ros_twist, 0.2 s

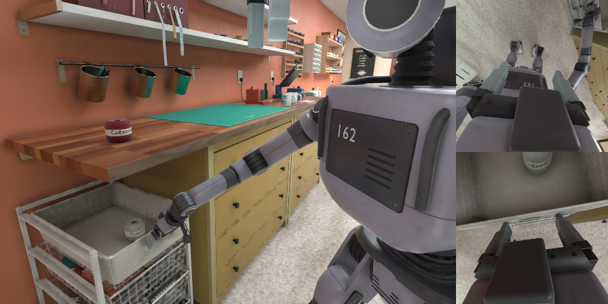R 571 -440 663, 43 -42 -80, -71 -71 -1, 94. L 340 -28 1289, 0 0 -100, 0 -100 0, 94. Camera 506 429 1225, -20 -94 -28, -98 21 -1

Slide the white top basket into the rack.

right_twist: {linear: {x: 0.058, y: -0.062, z: 0.002}, angular: {x: -0.03, y: -0.03, z: 0.00}}
right_gripper: {position: 0.094}
left_twist: {linear: {x: 0.000, y: 0.000, z: 0.000}, angular: {x: 0.00, y: 0.00, z: 0.00}}
left_gripper: {position: 0.094}
